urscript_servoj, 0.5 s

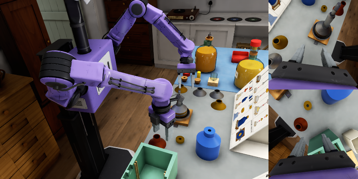R joints 151 33 24 113 113 69 -39, 464 -230 150, 0 0 -100, 84 -54 0, 57. L joints 144 0 -5 103 66 -59 74, 520 167 116, 7 -55 -83, -99 -14 0, 57. Torso joints 694. Base. Camera 594 -819 768, -30 78 -55, 95 29 -11
servoj([2.6306, 0.5801, 0.4175, 1.9651, 1.9789, 1.2084, -0.6828]) # right
rq_move(99) # right
servoj([2.5049, 0.0013, -0.0925, 1.7974, 1.1499, -1.0368, 1.2840]) # left
rq_move(100) # left
set_torso([0.694])
set_base([0.000, 0.000, 0.0000])

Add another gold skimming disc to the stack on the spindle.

servoj([2.6296, 0.5793, 0.4175, 1.9645, 1.9787, 1.2083, -0.6827]) # right
servoj([2.2776, 0.0124, -0.1430, 1.3987, 1.1617, -1.0404, 1.5939]) # left
set_base([0.000, 0.000, 0.0002])
